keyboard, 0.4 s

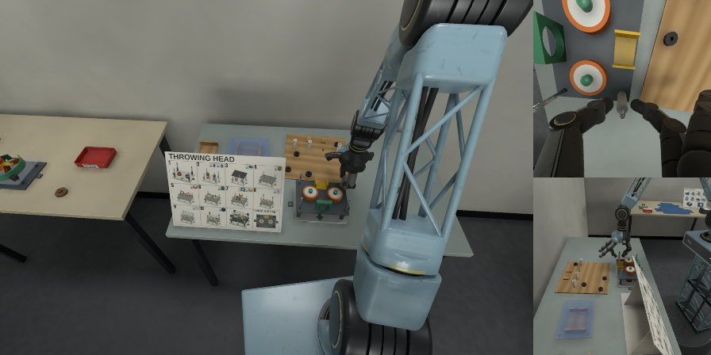R 305 779 604, 0 100 2, 2 -2 100, 29, tips 0 -27 175, 30 123 159, 0 25 178, -30 124 157. Base. Camera 1714, 0 79 62, 100 0 0

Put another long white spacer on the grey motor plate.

> r6 x1
